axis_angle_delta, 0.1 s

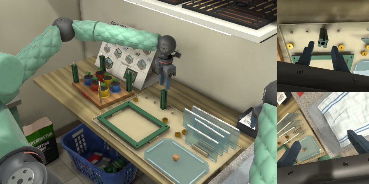R 679 -558 308, 31 14 -94, -27 -94 -23, 110. L 845 42 146, 0 0 -100, -20 -98 0, 41. Base. Camera -43 -835 920, 53 64 -55, 77 -64 0

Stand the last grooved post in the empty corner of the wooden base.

right position: 0.0 0.0 0.0
left position: 0.0 0.0 -2.4; rotation: -0.54 -0.83 -0.15 0.2
base: 0.0 0.0 0.0
